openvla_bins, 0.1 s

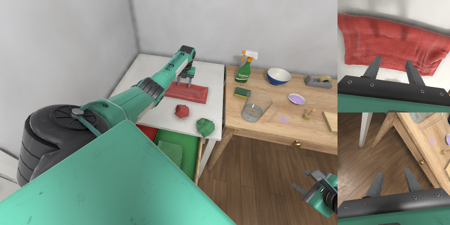R 467 238 555, 10 3 99, 61 -79 -4, 50. L 96 -179 1001, 0 65 76, 97 20 -17, 58. Base. Head 46 50. Camera 1488, 0 -64 -77

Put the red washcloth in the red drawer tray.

128 128 128 128 128 128 116 127 132 134 129 128 128 134 128 128 128 128 128
